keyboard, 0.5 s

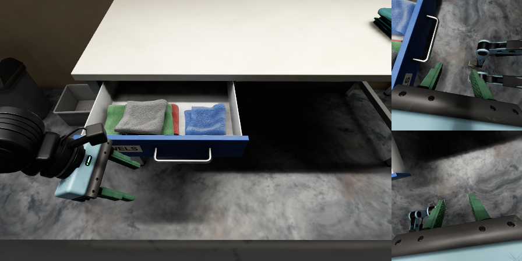R 414 230 152, 0 99 17, 100 0 0, 51. L -141 389 134, 57 82 0, 0 0 -100, 59. Base. Head 0 56. Camera 1201, 0 83 56, 100 0 0

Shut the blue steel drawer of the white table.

B -6 -7 0.0
